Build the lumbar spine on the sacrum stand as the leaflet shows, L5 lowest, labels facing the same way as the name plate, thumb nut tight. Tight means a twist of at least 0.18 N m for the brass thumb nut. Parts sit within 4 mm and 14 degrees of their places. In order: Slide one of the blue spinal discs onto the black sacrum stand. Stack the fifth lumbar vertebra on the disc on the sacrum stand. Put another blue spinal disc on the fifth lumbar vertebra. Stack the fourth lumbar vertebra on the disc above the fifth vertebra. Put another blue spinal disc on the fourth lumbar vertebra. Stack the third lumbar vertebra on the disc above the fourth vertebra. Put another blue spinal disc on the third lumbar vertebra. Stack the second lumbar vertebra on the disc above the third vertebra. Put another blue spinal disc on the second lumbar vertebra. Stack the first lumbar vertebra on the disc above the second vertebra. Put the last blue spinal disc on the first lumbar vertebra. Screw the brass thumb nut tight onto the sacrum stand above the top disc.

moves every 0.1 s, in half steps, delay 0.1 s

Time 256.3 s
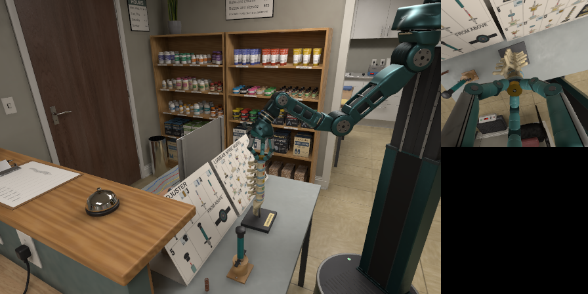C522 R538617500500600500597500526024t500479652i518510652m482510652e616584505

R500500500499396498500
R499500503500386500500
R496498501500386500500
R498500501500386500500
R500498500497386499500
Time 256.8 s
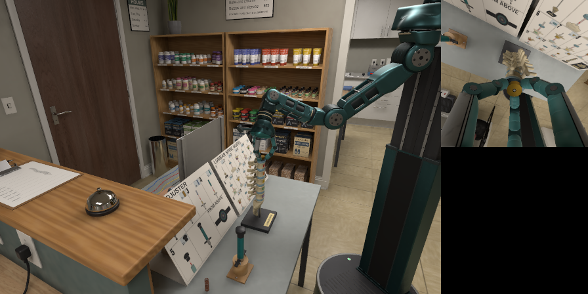C522 R538617500500600501538499593026t500478652i519511652m482511652e607574510

R500498500497386499500t500499501i501500501m499500501
R500498500498410501500m501500500
R499500498500448500500t500505498i493496497m507496497
R500502500500508500500t500511495i486492493m514492493
R500500500500564500500t500513495i484491492m516491492
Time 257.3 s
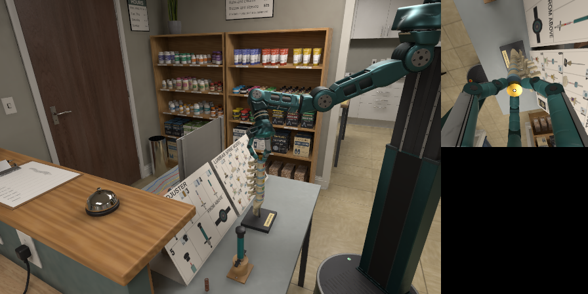C522 R538617500500600500466500594024t500479652i517510651m483510652e598561511

R500498500500600500500t500509497i489494495m513492494
R500498500500612500500t500510496i488493494m515492493
R500500500500616500500t500511495i487493493m515491492
R502500499500616500500
R502500499501614502500
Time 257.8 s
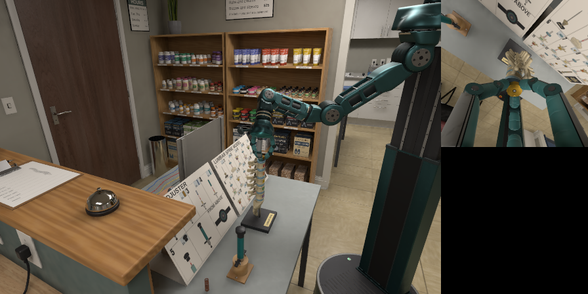C522 R538617500500600500545500589022t500480652i516509651m483510652e609576510

R502500499501614502500t500510496
R502498499500592500500t500505498i494497497m507496497
R500498500500556500500t500499500i500500501m500500501
R499500498502498499500i501500500m499501500
R502500499502438499500t500498500i501501500m499501500
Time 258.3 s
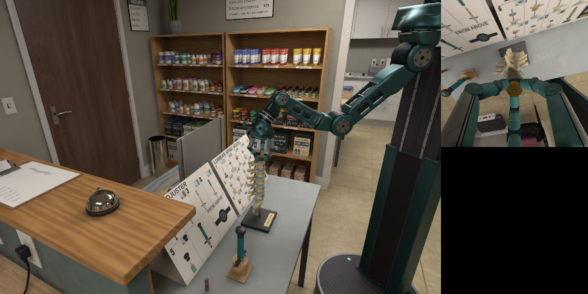C522 R538617500500600500597500526024t500479652i517510652m482510653e616584505

R502500499500400500500
R498500501498386501500i500500499
R498500501498384501500
R498500501499384498500
R500500500500386500500t500501500
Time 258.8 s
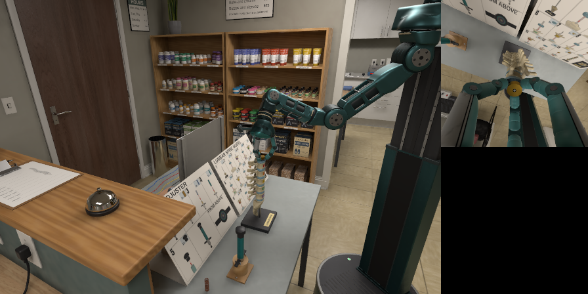C522 R538617500500600501549500587026t500478652i518511651m482511652e610578510

R499498498498386501500t500499500i502501501
R500498500497408499500t500501500i501500501
R499496498499442498500t500503499i496498499m506496497
R500500500500502500500t500508497i490494495m513492494
R500502500500560500500t500512495i485491492m517490491
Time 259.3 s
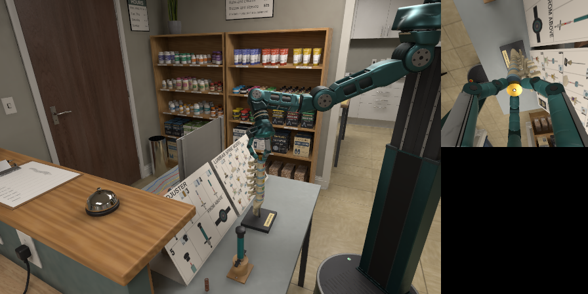C522 R538617500500600500466500594024t500479652i518510651m482510652e598560511

R500500500500598500500t500507497i492496496m511494495
R500500500500612500500t500508497i491495496m511493494
R500500500501616502500t500509496i490494495m513492493
R500500500501616502500t500510495i488493494m514492492
R500500500500614500500
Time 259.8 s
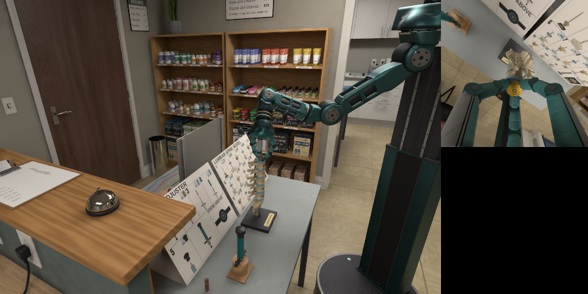C522 R538617500500600500552500586022t500480651i517510651m484509651e611579509

R500500500500614500500t500510496
R500500500501596502500t500505498i494496497m507496497
R500500500501562502500t500500501i500500501m500500501
R500500500500506500500t500499500i501500500m499500500
R500500500501442497500
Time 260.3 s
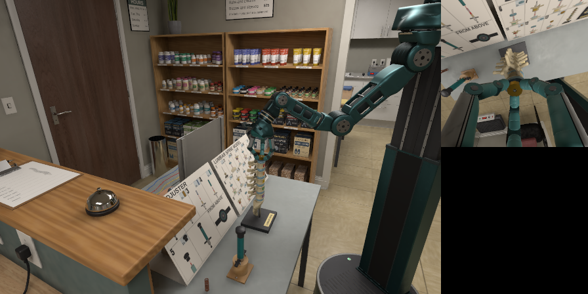C522 R538617500500600500597500525024t500479652i518510652m483510652e616584505

R500502500502400499500t500500499i500500499
R500500500500386500500
R500500500498384501500
R500498500497384499500
R500500500497386499500
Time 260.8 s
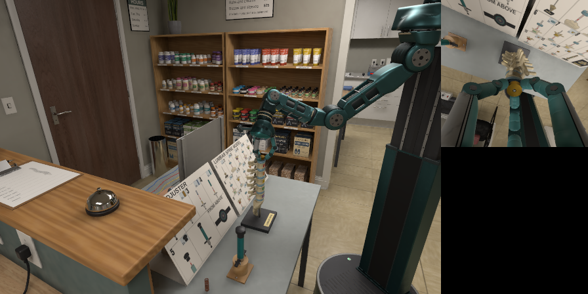C522 R538617500500600501542499591026t500479651i518511651m482510652e607575510

R498500501499384498500
R500498500499404498500t500502502i503502502m499501501
R499496498498440501500t500502500i497498500m506497498
R499500498498494501500t500507497i490494496m513493494
R500500500500554500500t500511494i485491492m518490491
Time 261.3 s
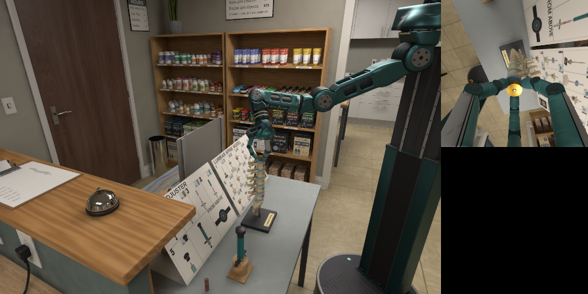C522 R538617500500600500468500595028t500479653i519511652m480512653e598560511

R500500500500594500500t500510495
R499500498500612500500t500508496i491495495m514492493
R499500498500614500500t500509496i490494495m515491492
R499500498501614502500t500510495i489493494
R502498499501614502500
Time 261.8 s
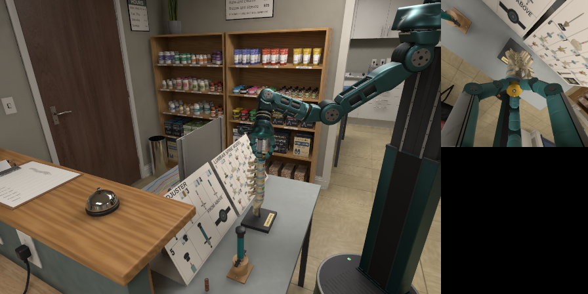C522 R538617501501600500550499587022t500480651i516509651m483510652e610579509

R500498500501614502500t500509496m513492493
R499498498501594502500
R499498498501552502500
hold
Ri488492494
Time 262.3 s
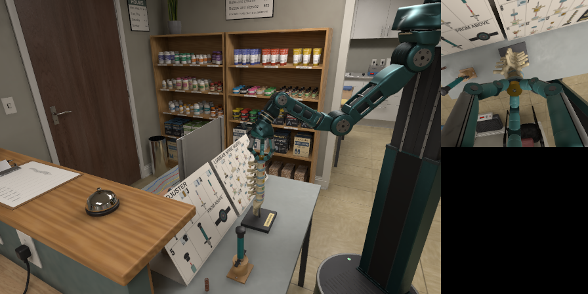C522 R538617500500600500595500531022t500480651i516509651m484509651e616584505

Ri489492494
R500498500500504500500t500505498i494495497m507496497
R498498501500514500500t500501500i499500500m501500500
R498498501500496500500t500499500i501500500m499500500
R500500500500446500500
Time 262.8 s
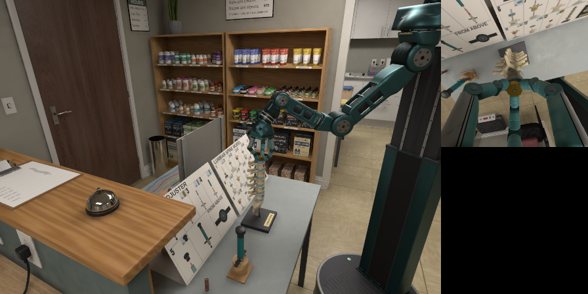C522 R538617500500600500597500526023t500480651i517510651m483510652e616584504

R501500502499404498500
R501500502499388498500
R498500501498386501500
R499502498498384501500
R500500500500386500500
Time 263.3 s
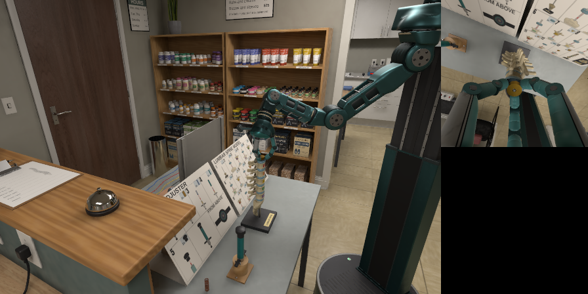C522 R538617500500600501544500590026t500479651i518510651m481511652e608575510

R500498500499384498500
R500498500499402498500t500502501i503502501m499500500
R499498498497436499500t500502500i497498499m506497498
R500500500500486500500t500507497i491495496m512493494
R500500500500548500500t500510495i485491493m518490491
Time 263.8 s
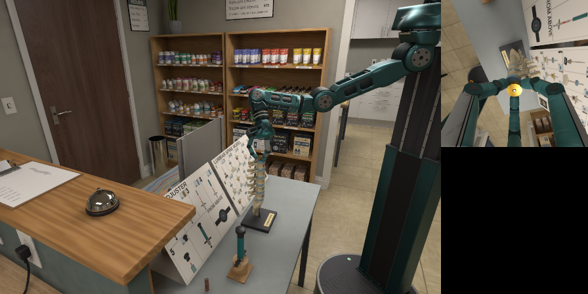C522 R538617500500600500467500594026t500479652i518510651m480512653e598560511

R498500501500592500500
R500500500500610500500t500508496i490494495m515491492
R499500498501614502500t500508497i492496497m513492494
R501500497501616502500t500509496i491495495m512493494
R499500498499616503500t500510495i489493494m513492493
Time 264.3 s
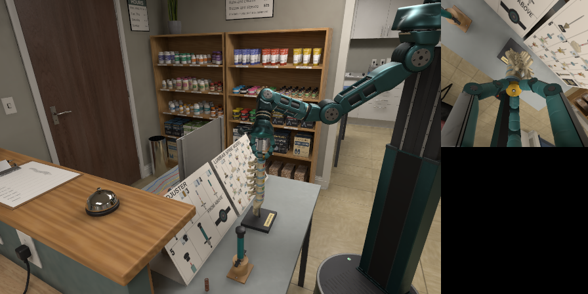C522 R538617501500600501548499588022t500480651i516509651m483510652e610578509

R499500498500614500500m513492493
R499500498500600500500t500506497i493496496m508495496
R497500499501568502500t500501500i499499500m501499500
R499500498501518502500t500499500i501500500m499500500
R500500500502456499500t500498500
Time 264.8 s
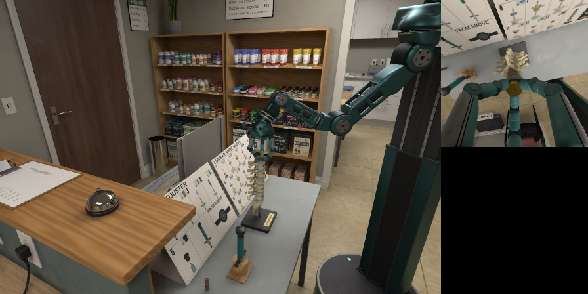C522 R538617500500600500596500528023t500480651i517510651m483510652e616584505

R500502500501408497500t500499500
R499502503500388500500
R498500501498386501500
R500500500500386500500t500501500
R500498500500386500500
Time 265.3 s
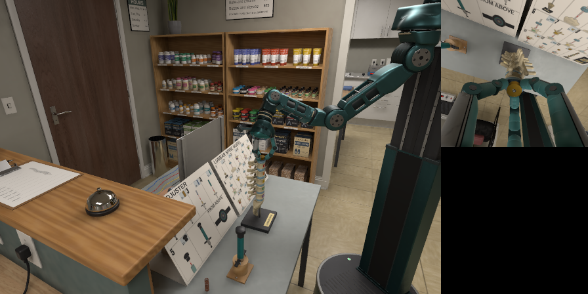C522 R538617501500600500545500589026t500478651i518510651m481511652e608575510

R500500500499386498500
R499500498497398499500m502499499
R499498498498432501500t500504498i493496497m509495496
R500498500500480500500t500505498i492496497m510494496
R497500499502542499500t500506498i492495496m511494495
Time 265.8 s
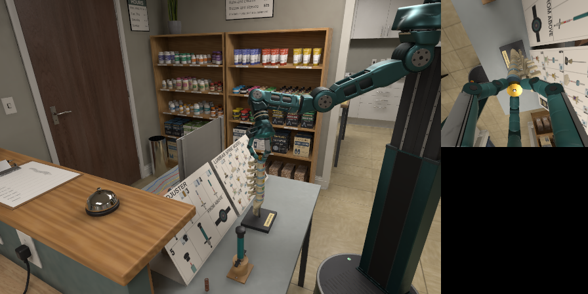C522 R538617501500600500467500594025t500479651i517510651m481511652e598560511

R497500499500588500500i491495496m512493495
R499500498501610502500t500506497m512493494
R499500498501616502500t500508496i491495495m513492493
R499500498501616502500t500509496i489494494
R499500498499616503500t500509496i488493493m512493493
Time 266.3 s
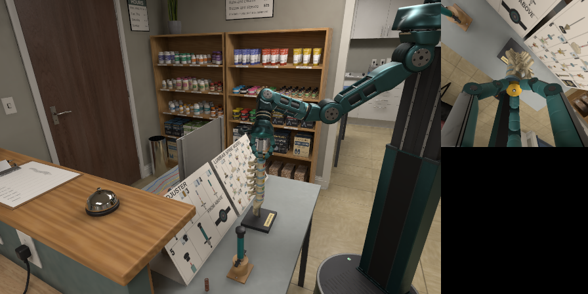C522 R538617501501600501537499593022t500480651i516509651m483510651e608575510

R499500498501614502500t500510496i487492493
R497498499500604500500t500506498i492495496m508495496
R497498499500572500500t500501499i498499499m502499499
R497498499501526502500t500499500i501500500m499500500
R500500500503460501500
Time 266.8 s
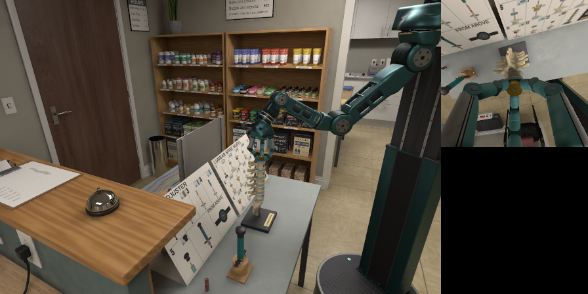C522 R538617500500600499596500528023t500480651i517510651m483510651e615584505

R501502502502410499500
R501502502499390498500
R498500501499386498500t500501500i498499499
R498500501498384501500i497499499
R500500500498384501500
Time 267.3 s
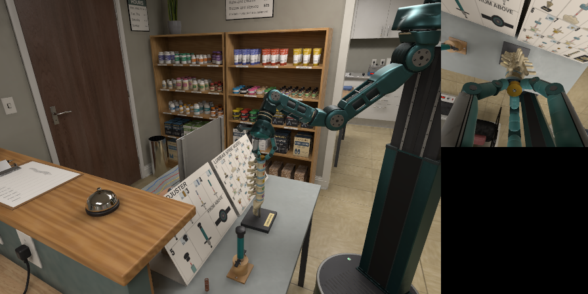C522 R538617500500600501547499588025t500479651i518510651m482511651e608576510

R500500500500386500500m502499500
R500498500499396498500t500500501i499499500m503498499
R500498500499428498500t500504499i493496497m510494496
R500500500500474500500t500510496i487493494m516491492
R499500498500536500500t500511495i487492493
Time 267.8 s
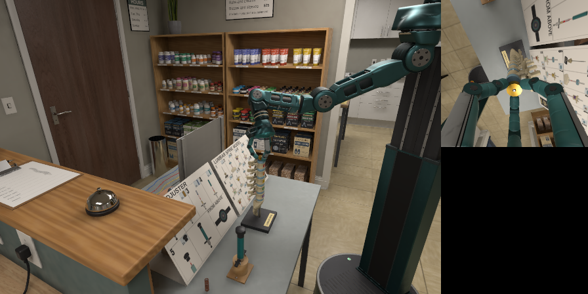C522 R538617501500600500467500595025t500479652i517510651m481511652e598559511

R497500499500586500500m516491492
R500500500500610500500t500508496i490494495m510494495
R500500500501614502500t500506497i493496496m507496496
R500500500501614502500t500507497i491494495m509495496
R499500498500614500500t500509496i489493494m510494495
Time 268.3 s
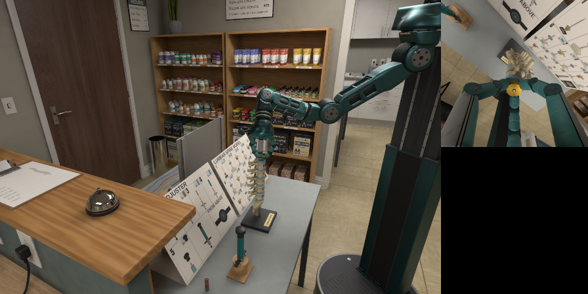C522 R538617501500600501545499589022t500480651i516509651m483510651e610578509

R499500498500614500500i488493494m511493494
R499500498501604502500t500510496i488492493m512493494
R499500498501564502500i488492493
R499500498501524502500i487492493
hold
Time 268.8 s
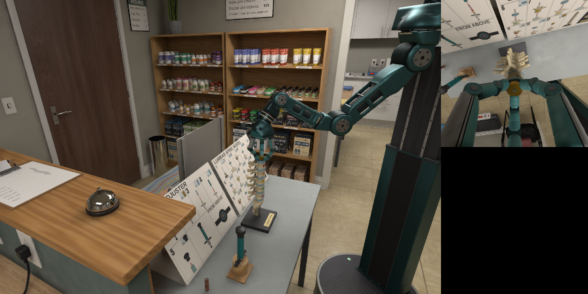C522 R538617500500600500595500531022t500481651i516509651m483510651e616584505

hold
R500500500500510500500t500506497i491494495m508495496
Rt500502499i497498499m502499499
R500500500499470498500t500499500i501500500m499500500
R500500500499420498500
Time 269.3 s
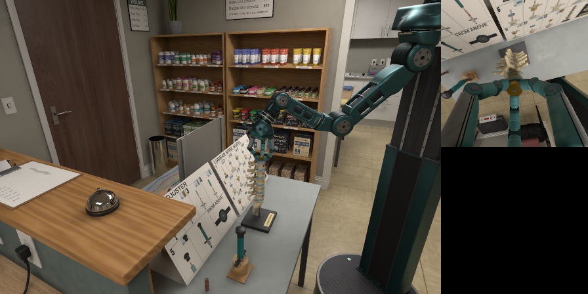C522 R538617500500600500596500528023t500480651i517510651m483510651e615584505

R501500502500392500500
R499500503500384500500
R498500501500384500500
R500500500497386499500
R500500500497386499500
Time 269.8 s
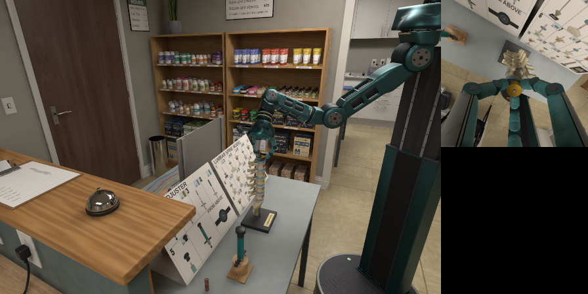C522 R538617500500600501532499595025t500479651i518510651m481511651e606573511

R500500500499392498500t500498501i502501501m499501501
R500500500500420500500t500502500i496498499m504498499
R500498500500462500500t500508497i490494495m510494495
R500500500500524500500t500512495i486492493m515492493
R500500500500578500500t500508497i491495496m510494495
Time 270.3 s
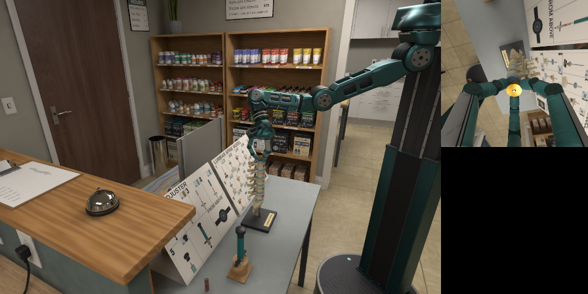C522 R538617500500600500468500595023t500480651i516509651m483510651e599561511

R501500502500608500500t500506497i493496497m509495496
R500500500500614500500t500508497i492495496m510494495
R502500499500616500500t500507497m509495496
R501500497501616502500t500508496i491495495m511494494
R501500497501614502500t500509496i489494494m512493494
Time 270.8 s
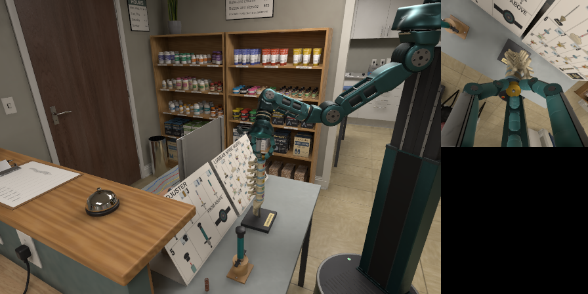C522 R538617501501600500550499587022t500480651i516509651m483510651e609577510

R501500497501612502500t500508497i490495495m511494495
R499500496501584502500t500503499i497498499m504498499
R497500499501544502500t500500499i501500500m499501500
R497500499503480501500t500499500m498501500
R498502501502424499500
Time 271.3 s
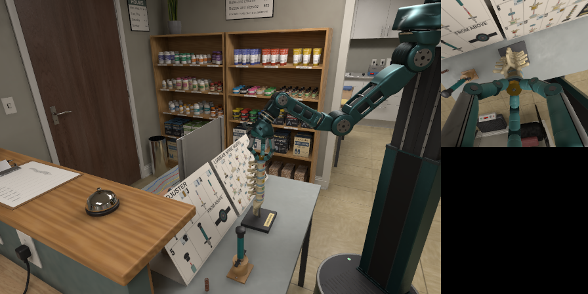C522 R538617500500600500596500527024t500479651i517510651m482510651e616584505

R498500501500392500500
R498500501498386501500
R498500501500384500500t500501500
R498500501500386500500
R500498500500386500500
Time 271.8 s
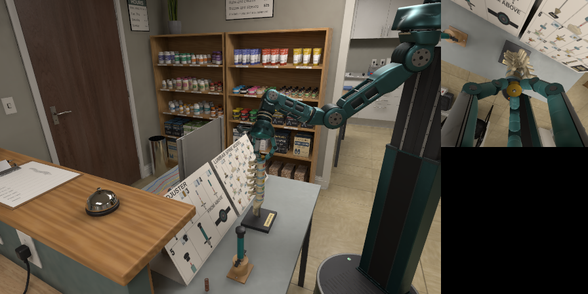C522 R538617501500600501534499594026t500478652i517510651m481511651e606573511

R500498500497390499500i503501501m498501501
R499500498497418499500t500503499i498499500m504498499
R499500498500458500500t500508497i491495496m509495496
R500500500500516500500t500512495i485491493m515491493
R500500500500570500500
